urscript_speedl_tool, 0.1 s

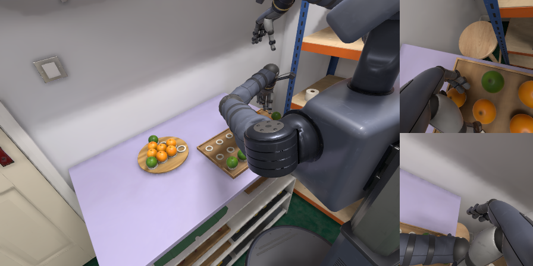R 219 253 845, 0 100 0, -38 0 92, 96, tips 15 -12 123, 21 106 124, 4 106 125, -13 107 122, -28 104 102. L 286 610 922, -2 94 -34, -4 -34 -94, 60, tips 15 -9 124, 23 -84 126, 7 -84 126, -10 -40 66, -21 -39 60. Base. Camera 706, -7 62 78, 99 11 0

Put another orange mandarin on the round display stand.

speedl(in_tool([0.000, 0.000, 0.000, 0.00, 0.00, 0.00]), a=5) # right
rq_move(0) # right
set_thumb([0.000, 0.000, 0.000]) # right
set_index([0.000, 0.000, 0.000]) # right
set_middle([0.000, 0.000, 0.000]) # right
set_ring([0.000, 0.000, 0.000]) # right
set_little([0.000, 0.000, 0.000]) # right
speedl(in_tool([0.010, 0.010, 0.142, -0.08, 0.04, 0.03]), a=5) # left
rq_move(94) # left
set_thumb([0.000, 0.000, 0.000]) # left
set_index([0.000, 0.000, 0.000]) # left
set_middle([0.000, 0.000, 0.000]) # left
set_ring([0.000, 0.000, 0.000]) # left
set_little([0.000, 0.000, 0.000]) # left
set_base([0.000, 0.000, 0.00])
